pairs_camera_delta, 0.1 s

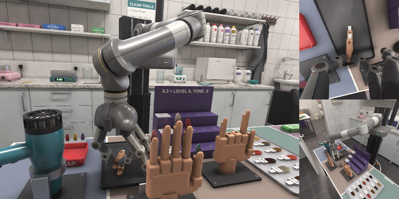R -94 172 485, -4 96 29, 99 8 -12, 10, tips 0 -19 175, 30 100 174, 0 14 178, -30 95 176. Camera 342, 5 -97 -22

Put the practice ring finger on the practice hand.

position x=-6 y=-7 z=+28 rotation rx=-0.8 ry=+17.5 rz=+4.0 grip=-10 thumb thumb_x=+0 thumb_y=+7 thumb_z=-3 index index_x=+0 index_y=-1 index_z=+1 middle middle_x=+0 middle_y=-12 middle_z=-5 ring ring_x=+0 ring_y=+0 ring_z=+0
